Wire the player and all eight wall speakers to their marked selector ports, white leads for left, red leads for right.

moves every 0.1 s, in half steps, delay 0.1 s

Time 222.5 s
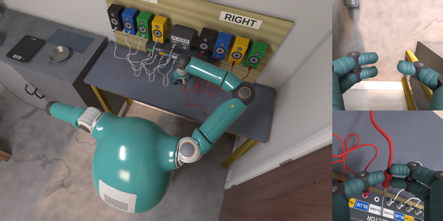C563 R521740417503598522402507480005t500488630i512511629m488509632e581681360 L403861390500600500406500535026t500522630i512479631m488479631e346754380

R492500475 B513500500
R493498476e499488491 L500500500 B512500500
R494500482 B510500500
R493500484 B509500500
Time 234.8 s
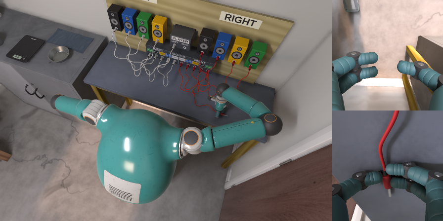C563 R583781386516598490548501588006t500485629i512506630m488511631e607695332 L406861400500600500406500535026t500522630i512479631m488479631e349754389

R499496498i500489494
R499490498
R496478498t500512492
R492466495t500510494i500491495m500490495
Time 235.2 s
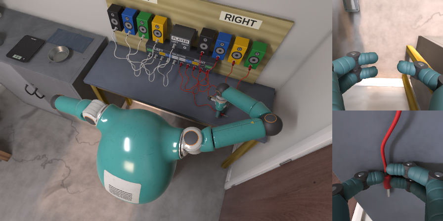C563 R583780386516598490548501588004t500487629i512506631m488510631e607695331 L406861400500600500406500535026t500522630i512479631m488479631e349754389

R484450493500498500500e496480486
R474438492500492500500
R456426493500478500500
R442420500499466498500
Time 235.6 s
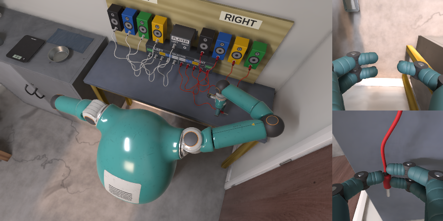C563 R579770385516598491546501589005t500487629i512506631m488510631e607691328 L406861400500600500406500535026t500522630i512479631m488479631e349754389

R430416511499454498500
R422416521500444500500t500512493i500490494m500489494
R416420531498438501500t500513492i500489493m500488493e468450552
R414426539498436501500t500514491i500488493m500487492
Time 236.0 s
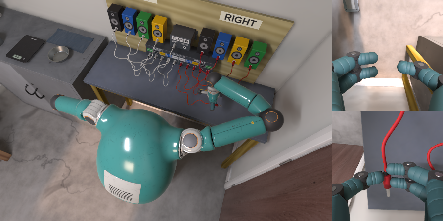C563 R565751388519598497514500599004t500487630i512506631m488510631e603684334 L406861400500600500406500535026t500522630i512479631m488479631e349754389

R413430549500438500500t500513492i500489494m500488493
R413434554500438500500t500511494i500491495m500490495
R416440562498436501500
R420446569498436501500e446472565
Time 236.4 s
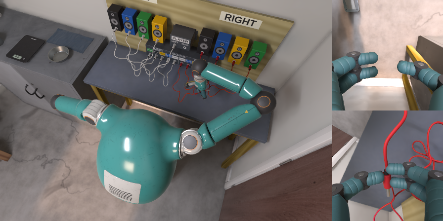C563 R546736398518598506466501594004t500487630i512506631m488510631e594674348 L406861400500600500406500535026t500522630i512479631m488479631e349754389

R423450578501436502500m500490494e443478564
R427456585501438502500e443488564
R440466591500440500500t500512493i500490494
R451476594500442500500t500513492i500489493m500488493
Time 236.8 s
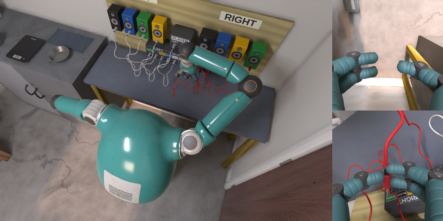C563 R528724415513598513426501567004t500487630i512506631m488510632e581670363 L406861400500600500406500535026t500522630i512479631m488479631e349754389

R464484591503452501500t500514491i500488493m500487492
R477492583502464499500t500515490i500487492
R489498567502478499500
R496502549500490500500
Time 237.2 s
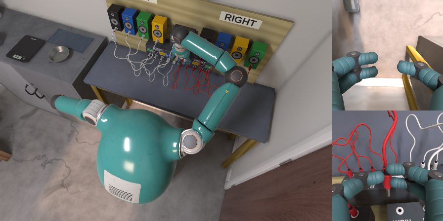C563 R520721435508598516407501537004t500487630i512506631m488510632e571673376 L406861400500600500406500535026t500522630i512479631m488479631e349754389

R501502530501496502500t500514492i500489493m500488493
R503502517t500511493i500491494m500490494e494496501
Re496494500
R499500503502500499500
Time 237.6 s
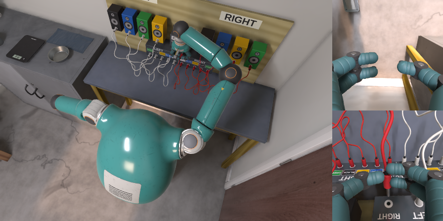C563 R520721443506598516405501532004t500487630i512506631m488510632e567674379 L406861400500600500406500535026t500522630i512479631m488479631e349754389

hold
hold
hold
R503498505500502500500
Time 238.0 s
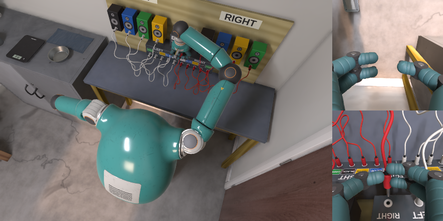C563 R520721444507598517405501532004t500487630i512506631m488510632e567674380 L406861400500600500406500535026t500522630i512479631m488479631e350754389

R505500513500504500500
R505500520500504500500
R506500522500504500500
R508500521
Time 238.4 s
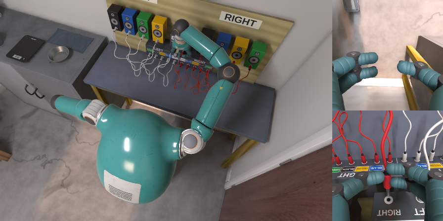C563 R521721447507598517406501534004t500487630i512506631m488510632e566675381 L406861400500600500406500535026t500522630i512479631m488479631e350754389

R507500516
R505500513
R503500510
hold
